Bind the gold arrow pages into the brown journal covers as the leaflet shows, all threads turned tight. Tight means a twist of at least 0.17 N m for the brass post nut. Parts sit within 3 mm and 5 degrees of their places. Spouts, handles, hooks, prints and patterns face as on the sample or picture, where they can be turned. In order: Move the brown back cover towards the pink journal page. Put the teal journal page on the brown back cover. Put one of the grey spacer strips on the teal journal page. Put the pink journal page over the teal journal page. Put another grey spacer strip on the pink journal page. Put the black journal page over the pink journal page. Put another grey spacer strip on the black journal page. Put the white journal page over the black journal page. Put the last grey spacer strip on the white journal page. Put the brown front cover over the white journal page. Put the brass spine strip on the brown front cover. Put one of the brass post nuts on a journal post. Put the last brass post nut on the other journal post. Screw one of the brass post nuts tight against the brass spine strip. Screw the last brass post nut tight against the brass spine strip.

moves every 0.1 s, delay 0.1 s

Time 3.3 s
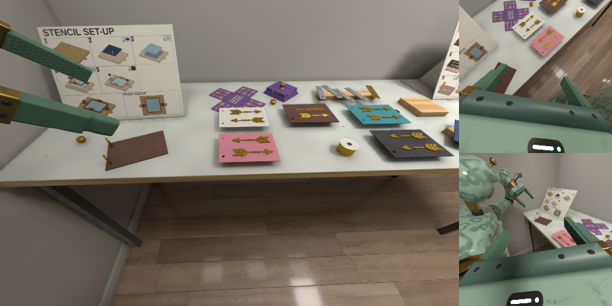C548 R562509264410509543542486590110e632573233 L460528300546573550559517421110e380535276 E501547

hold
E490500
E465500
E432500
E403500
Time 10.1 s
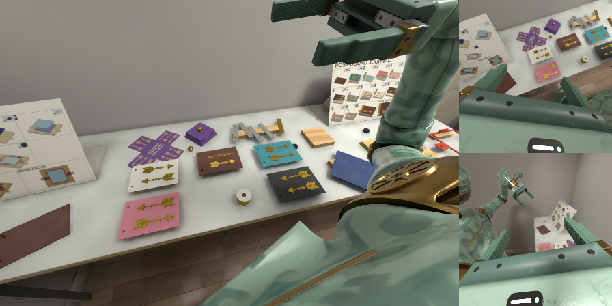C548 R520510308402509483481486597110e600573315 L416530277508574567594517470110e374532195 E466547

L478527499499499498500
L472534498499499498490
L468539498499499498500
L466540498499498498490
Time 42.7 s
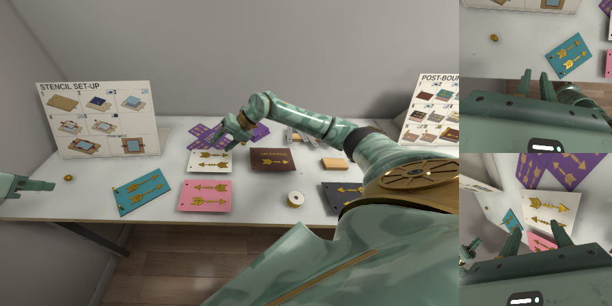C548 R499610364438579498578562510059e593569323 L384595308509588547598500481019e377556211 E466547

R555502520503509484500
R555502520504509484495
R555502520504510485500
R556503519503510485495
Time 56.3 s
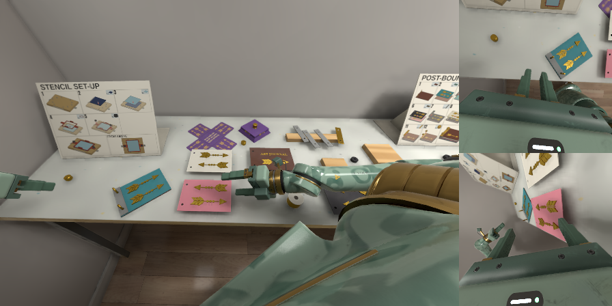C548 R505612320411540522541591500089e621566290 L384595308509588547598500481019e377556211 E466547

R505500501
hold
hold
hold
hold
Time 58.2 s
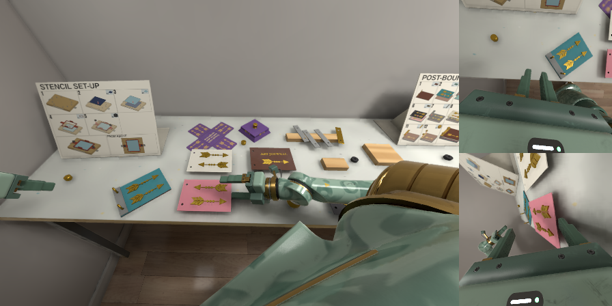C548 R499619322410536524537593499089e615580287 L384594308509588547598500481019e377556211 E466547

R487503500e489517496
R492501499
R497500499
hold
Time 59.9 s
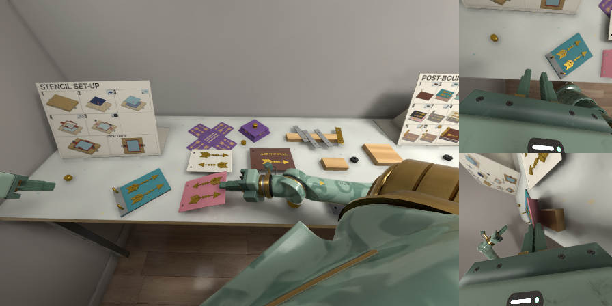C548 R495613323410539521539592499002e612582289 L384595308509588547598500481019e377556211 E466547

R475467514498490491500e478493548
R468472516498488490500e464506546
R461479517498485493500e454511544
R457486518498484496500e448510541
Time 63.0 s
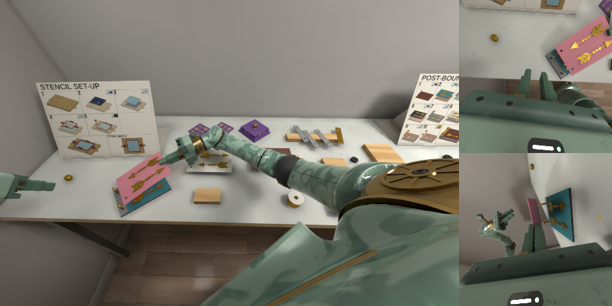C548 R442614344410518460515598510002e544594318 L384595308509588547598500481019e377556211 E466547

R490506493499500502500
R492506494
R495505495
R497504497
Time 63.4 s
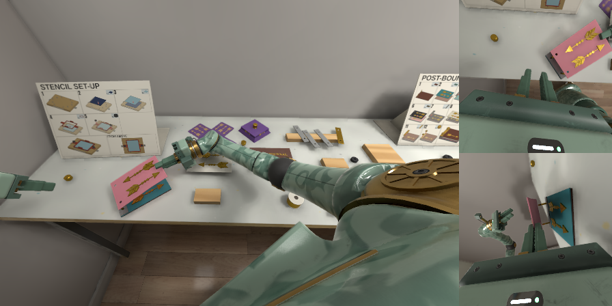C548 R438616342410515459512599509002e540595317 L384595308509588547598500481019e377556211 E466547

R498503498
R498502498
R498501498501500499500
R498501498501500498500
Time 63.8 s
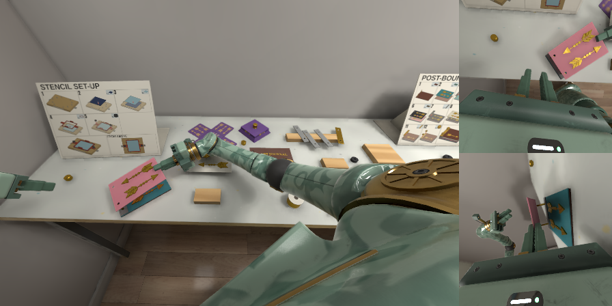C548 R437618341410515459513599509002e540595316 L384595308509588547598500481019e377556211 E466547

R499500499502500497500
R499499498505500494500
R498497497507500491500
R497497497507500490500
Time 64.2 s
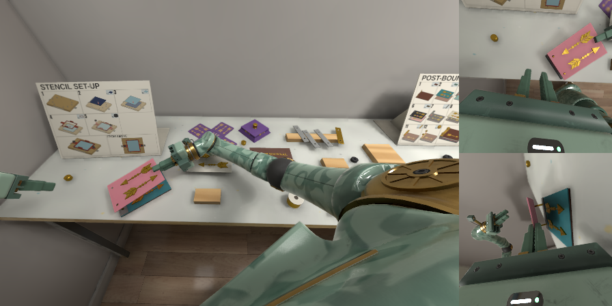C548 R436618340411524460520597514002e541594318 L384595308509588547598500481019e377556211 E466547

R497498497506500492500
R498498498504499495500
hold
R501499500500500500500
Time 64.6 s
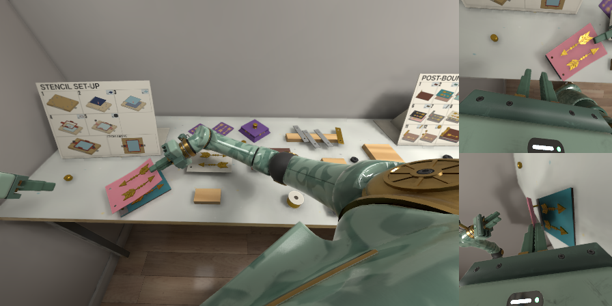C548 R435617339415535462529593521002e542591320 L384595308509588547598500481019e377556211 E466547

hold
hold
hold
R500500500499500501500
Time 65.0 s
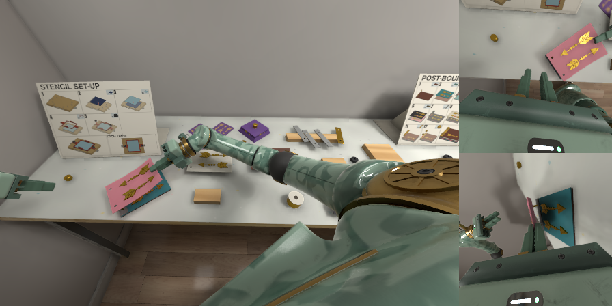C548 R435617339414535462529593521002e542591320 L384595308509588547598500481019e377556211 E466547

R501500500498500503500
R501499500497500504500
R502499500497500504500
R502500501497500504500
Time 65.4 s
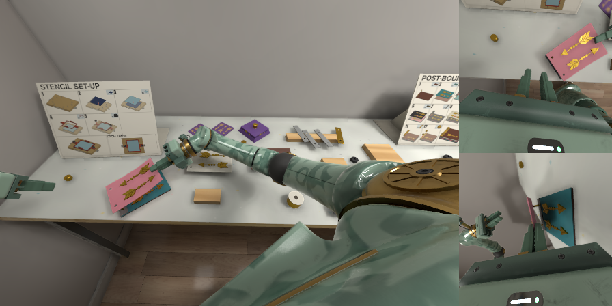C548 R435617339413530461525595518002e542593319 L384595308509588547598500481019e377556211 E466547

R501500501497500504500
R501500501497500504500
R501499500497500504500
R502498501497500504500
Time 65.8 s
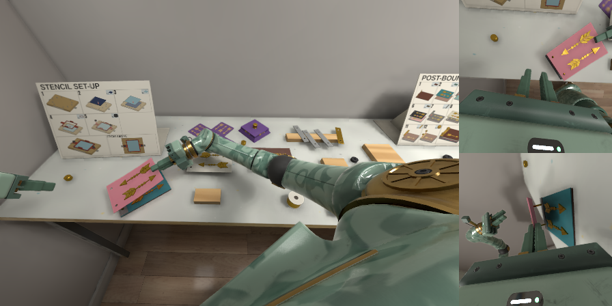C548 R436617340411523460519597514002e541594318 L384595308509588547598500481019e377556211 E466547

R502497501497500504500
R501496500497500504500
R502493501498500503500
R506492504499500502500
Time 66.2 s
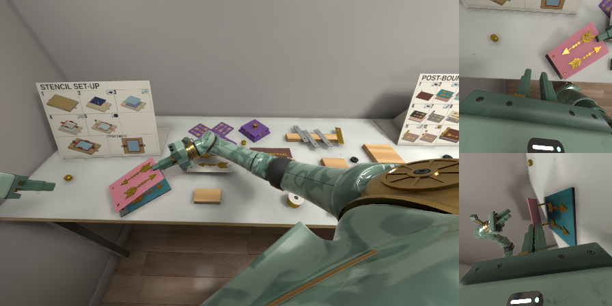C548 R436616340410516459514599510002e540594317 L384595308509588547598500481019e377556211 E466547

R510492507
R512496509
R512499509
R508500505
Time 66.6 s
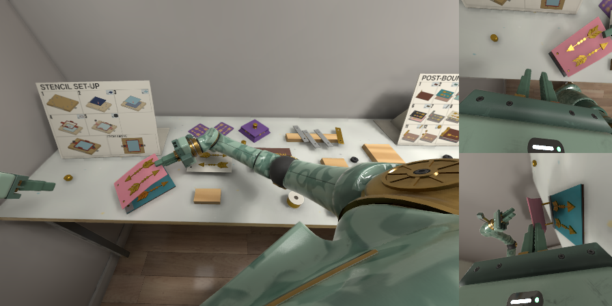C548 R440614343410515459512599509002e543593319 L384595308509588547598500481019e377556211 E466547

R504499502
hold
hold
R500500499
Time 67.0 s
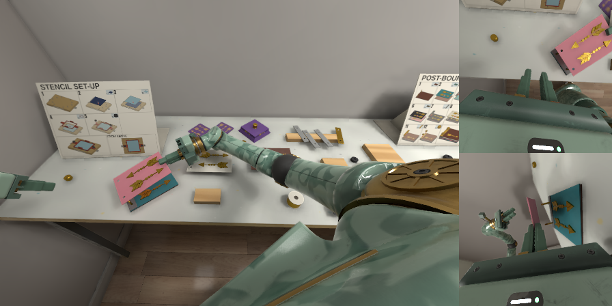C548 R442614345410515459512599509002e544593319 L384595308509588547598500481019e377556211 E466547

hold
hold
hold
R500501499498500501500
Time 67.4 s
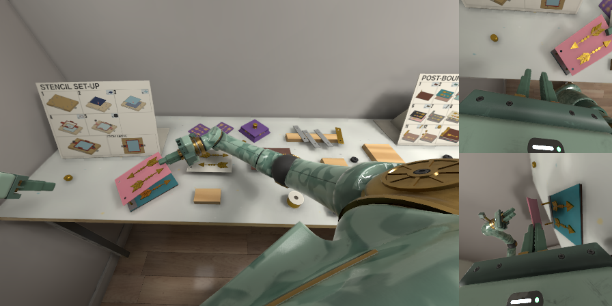C548 R442614344410515459512599509002e544593319 L384595308509588547598500481019e377556211 E466547

R500503499497500502500
hold
hold
hold
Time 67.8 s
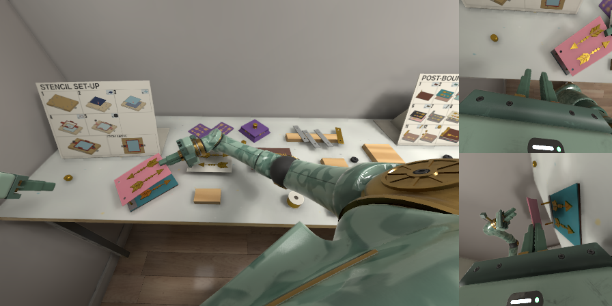C548 R442615344410512458511599507002e543594318 L384595308509588547598500481019e377556211 E466547

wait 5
R500499501501500500500
hold
hold
hold
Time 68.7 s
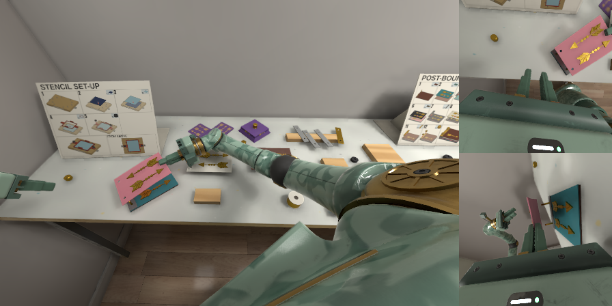C548 R442615345410513459511599508002e543594318 L384595308509588547598500481019e377556211 E466547

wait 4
R502499499
R502499498500501500500
hold
hold
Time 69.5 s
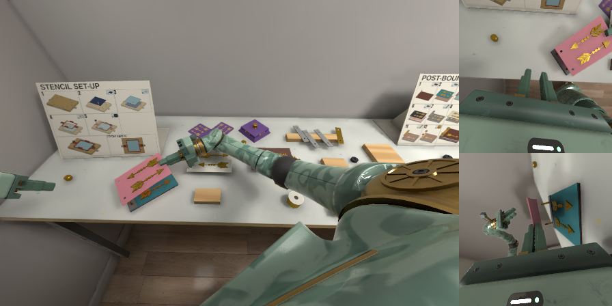C548 R442614344410513459511599507002e544594318 L384595308509588547598500481019e377556211 E466547

hold
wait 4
R500501501500499500500
R499503502
R499504502501499500500
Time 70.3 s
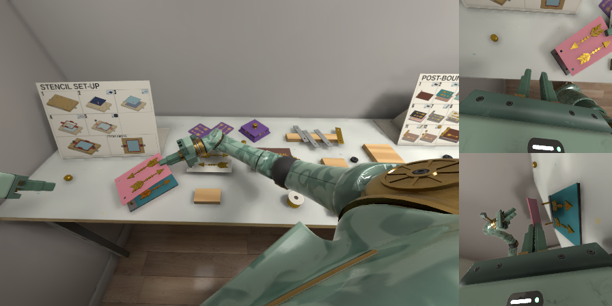C548 R442615345410513459511599507002e543594318 L384595308509588547598500481019e377556211 E466547

R499504501501498500500
hold
R500500500
hold
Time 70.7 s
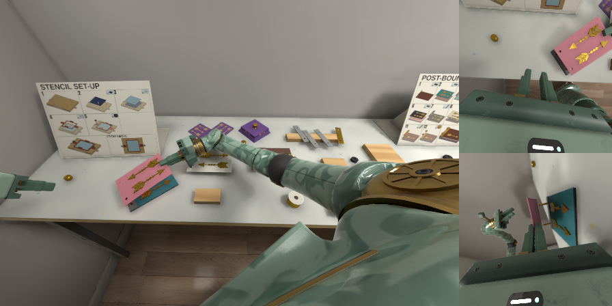C548 R442616345411513457511599508002e541593319 L384595308509588547598500481019e377556211 E466547

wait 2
R501501500
R501502499
R501503499
R500503499
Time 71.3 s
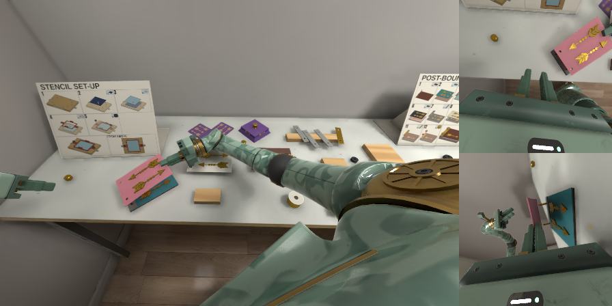C548 R442617345411513457511599508002e541593319 L384595308509588547598500481019e377556211 E466547

R500504500
R500504500
hold
R501503500500500500500
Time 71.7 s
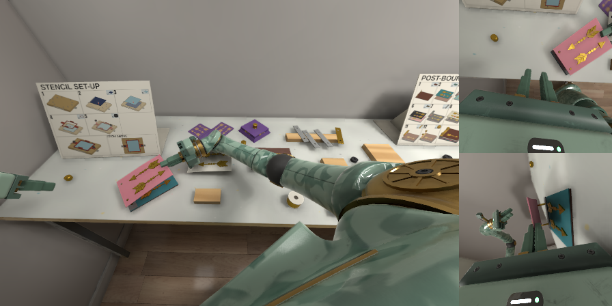C548 R442618345411514457512599509002e540593319 L384595308509588547598500481019e377556211 E466547

R501502500
hold
hold
R502501499501500501500
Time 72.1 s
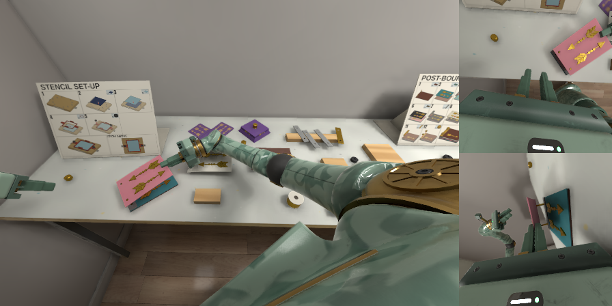C548 R442619345411515457512599509002e540593319 L384595308509588547598500481019e377556211 E466547

R502501498502501500500
R501499497505501496500
R499497497507500492500
R497496497507500491500
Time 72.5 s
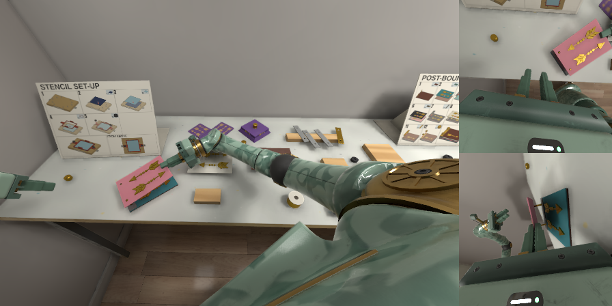C548 R442618344412524459519597515002e543592320 L384595308509588547598500481019e377556211 E466547

R496497497506500493500
R498498498503500496500
R500499499
hold
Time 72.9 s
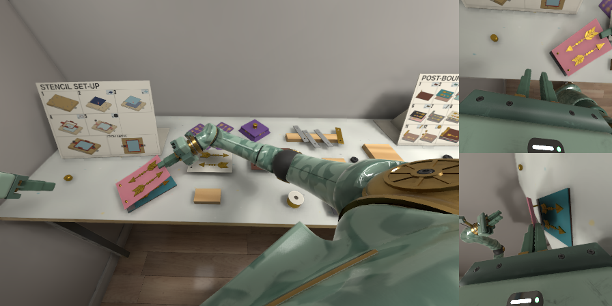C548 R441618344414532461526594520002e544591321 L384595308509588547598500481019e377556211 E466547

hold
R501500499
R501502500500500500511
R501503500
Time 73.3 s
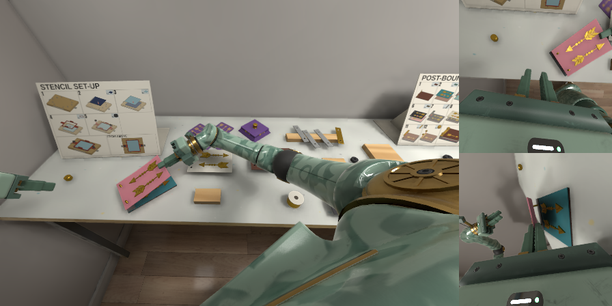C548 R441618344414532461526594520012e544591321 L384595308509588547598500481019e377556211 E466547

R501502500500500500528
hold
R500500500
hold
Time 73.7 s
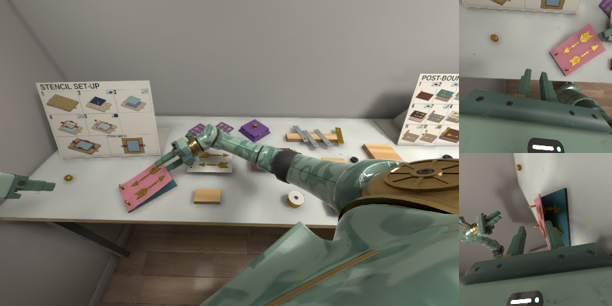C548 R441619344414532461526594520040e544591321 L384595308509588547598500481019e377556211 E466547

R500500499500499500528
hold
hold
hold
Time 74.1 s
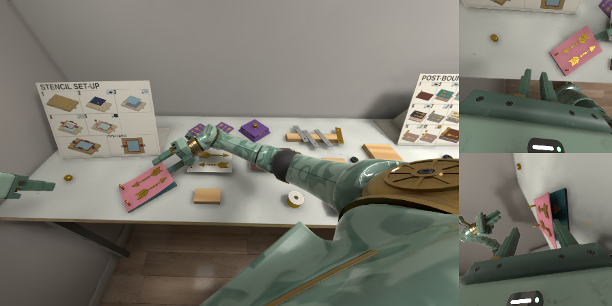C548 R441619344414532460526594520068e544591321 L384595308509588547598500481019e377556211 E466547

R500499500500500500520
hold
hold
hold
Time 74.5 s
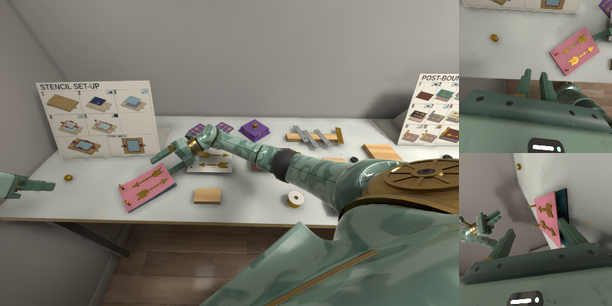C548 R441619344414532460526594520088e544591321 L384595308509588547598500481019e377556211 E466547

R502499500
R506496504e505501499
R511492508
R515487510
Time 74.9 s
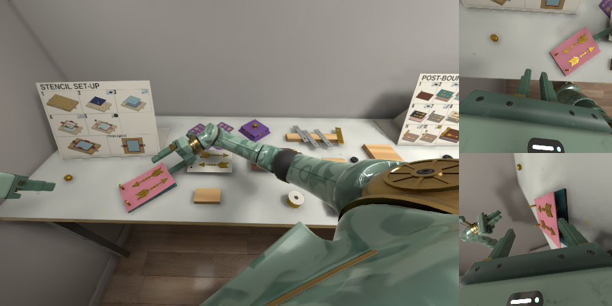C548 R443617346414532460526594520088e545591321 L384595308509588547598500481019e377556211 E466547

R517483511500500500500
R524480512502501497500
R532479512503502495497
R543488511504503492500
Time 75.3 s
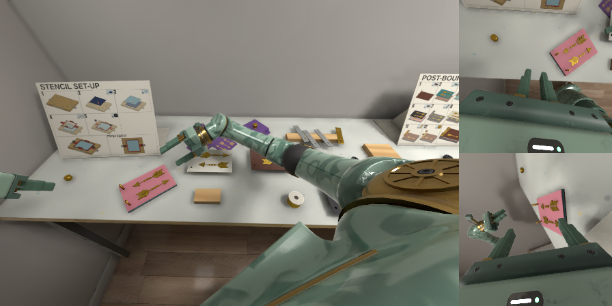C548 R453609350415537463530593522086e556587325 L384595308509588547598500481019e377556211 E466547

R551500511504504490494
R554505511505505489500
R554505512506505488496
R554505512506504488500
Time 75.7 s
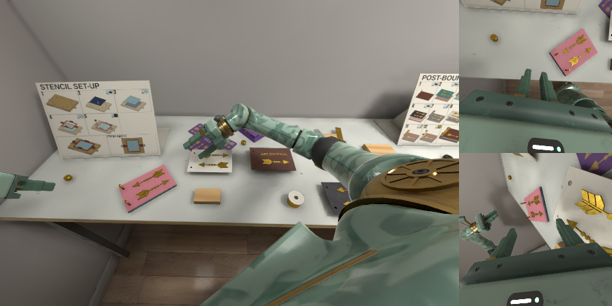C548 R476610355420553472546585526076e576581325 L384595308509588547598500481019e377556211 E466547

R555505511505504488495
R555505511505504488500
R555505512505504488495
R555504512505504488500
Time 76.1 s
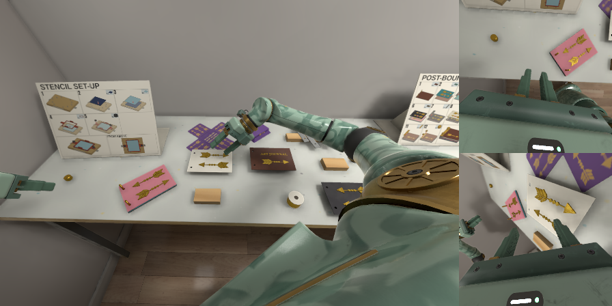C548 R499612360429568482562573528066e592571322 L384595308509588547598500481019e377556211 E466547

R555504512505504488496
R556505511506505488500
R555504511506505488495
R555503512505504488500
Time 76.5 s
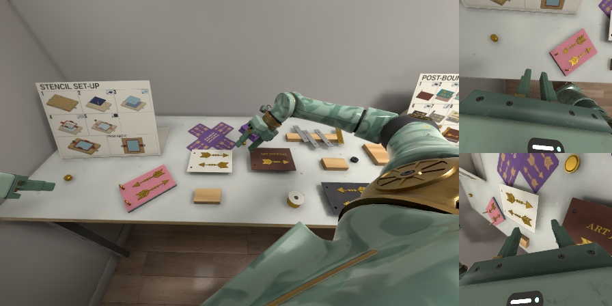C548 R523613365441580493576558529057e605558318 L384595308509588547598500481019e377556211 E466547

R556504512505504488496
R556504512506505488500
R556503511506505488495
R556503511505505487500
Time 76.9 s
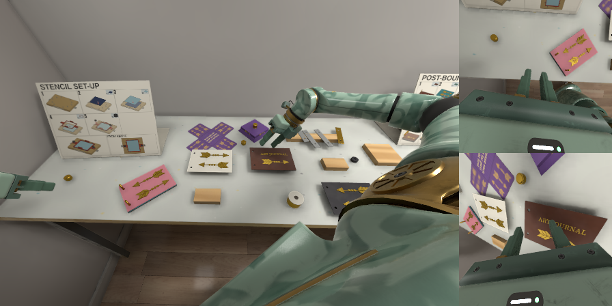C548 R547615370456590504587541527048e612544313 L384595308509588547598500481019e377556211 E466547

R556503511505505487496
R556503511506504488500
R557503511506504488496
R557503511505505488500
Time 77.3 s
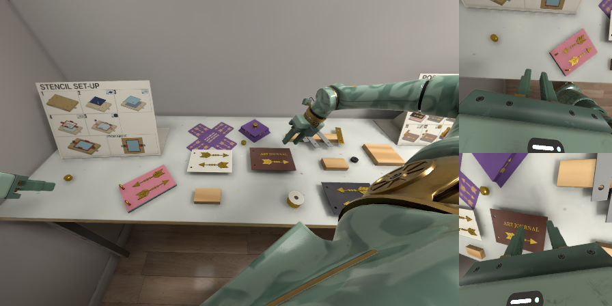C548 R571616374473595514594523524040e615532309 L384595308509588547598500481019e377556211 E466547

R556503511505505488500
R552504511505505489500
R547504510505504490500
R536504507504503492500
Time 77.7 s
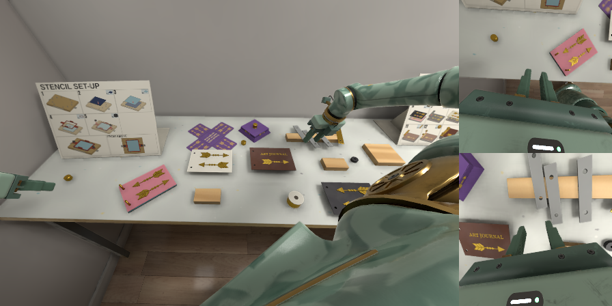C548 R593617379490597522598506518040e615527308 L384595308509588547598500481019e377556211 E466547

R524503504503502494497
R512502502
R504500500
hold
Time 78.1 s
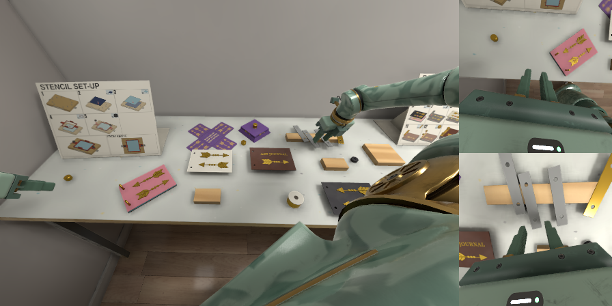C548 R600618380495597524599500517037e615526308 L384595308509588547598500481019e377556211 E466547

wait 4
R499500500
hold
hold
hold
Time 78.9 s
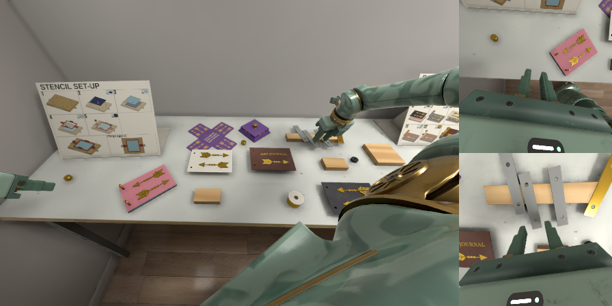C548 R600618380495597524599500517037e615526308 L384595308509588547598500481019e377556211 E466547

R500506500500500499500
R499512501500499499500
R499515502
R500514502500499500500
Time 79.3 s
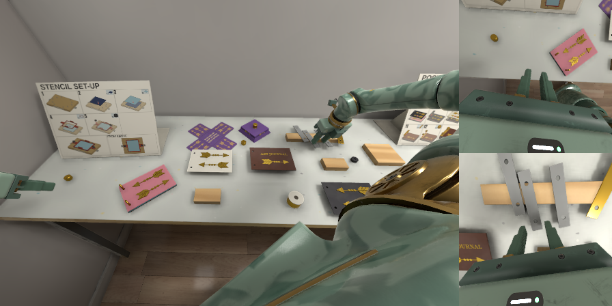C548 R599623381496597524598500517037e615530309 L384595308509588547598500481019e377556211 E466547

R500512501
R500509500
R500505499
hold
